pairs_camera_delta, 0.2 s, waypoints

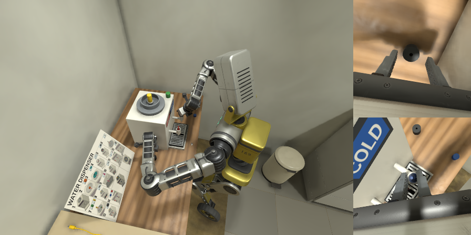R 34 -30 1164, -29 23 93, 82 -44 36, 19. L -157 249 1132, 1 65 76, 19 -75 64, 60. Base. Camera 1066, -1 -65 -76

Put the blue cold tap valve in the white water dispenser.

R: position x=+0 y=+0 z=+0 grip=-1 | L: position x=+0 y=+0 z=+0 | base forward=+0 left=+0 turn_left=+0.0
